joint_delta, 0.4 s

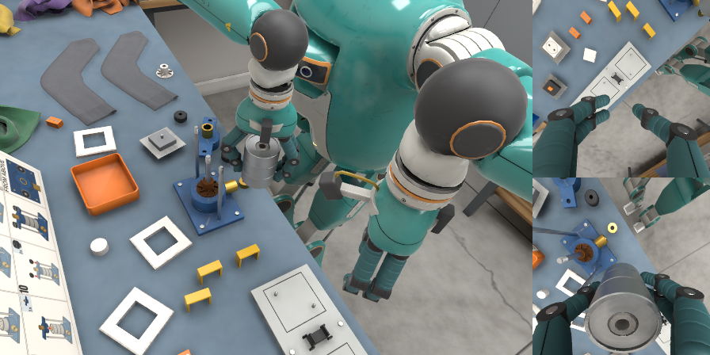R joints 115 8 -72 86 95 -91 -49, 325 176 163, 0 -1 -100, -87 49 0, 50, tips 0 -34 145, 12 33 147, -12 34 147. L joints 6 93 36 120 -75 110 -100, 314 425 242, 0 0 -100, -72 -70 0, 30, tips 0 24 145, 12 -24 147, -12 -24 147. Torso joints 449. Base. Camera 560 542 629, -38 -55 -75, -88 45 12

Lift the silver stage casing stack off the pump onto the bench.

R449428425463442574465485t500521494i500483496m500483496 L500500500500500500500501t500501500i500500500m500500500 B500500500
